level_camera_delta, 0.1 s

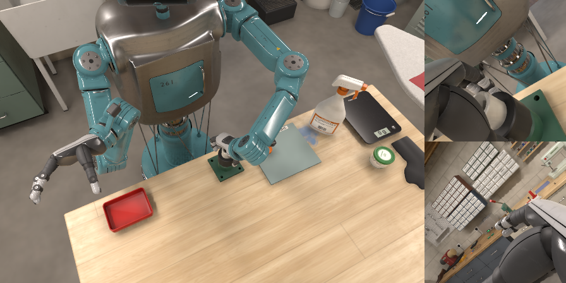R -288 574 231, 15 -1 -99, -99 -4 -15, 96, tips 15 -12 123, 21 106 124, 4 106 125. L 55 886 490, -2 100 0, 64 1 -77, 68, tips 15 -5 124, 21 -88 125, 4 -88 125. Base. Camera 963, 1 85 52, 100 -1 0

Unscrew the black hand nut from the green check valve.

R500500500500500500500 L501499500499552498499t500500500i500499500m500500500 B500500500
